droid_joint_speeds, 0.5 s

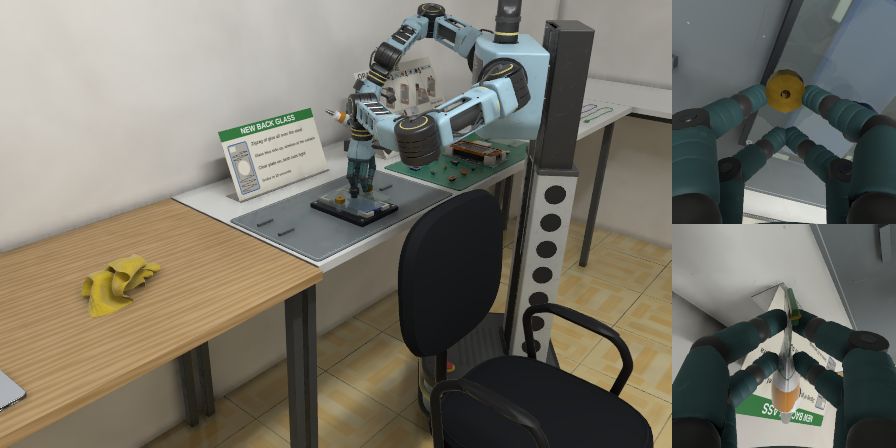R joints 117 54 -118 129 73 -60 -34, 466 -138 152, 44 16 -88, -40 92 -4, 0, tips 19 -4 129, 19 9 130, -19 13 129, -19 -11 130. L joints 67 43 -78 113 -107 92 144, 420 134 53, 1 0 -100, 24 97 0, 20, tips 19 19 130, 19 -18 131, -19 -3 130, -19 6 131. Torso joints 663. Base. Camera 301 1733 685, 11 -90 -43, -99 -12 0

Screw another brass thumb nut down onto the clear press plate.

[0.00, 0.00, 0.00, -0.01, 0.00, 0.00, 0.00, 1.00, 0.000, 0.000, 0.000, 0.000, 0.000, 0.000, 0.000, 0.000, 0.000, 0.000, 0.000, 0.000, 0.10, -0.03, -0.15, 0.07, 0.03, -0.06, -1.84, 0.96, 0.000, 0.000, 0.000, 0.000, 0.000, 0.000, 0.000, 0.000, 0.000, 0.000, 0.000, 0.000, 0.001, 0.000, 0.000, 0.000]
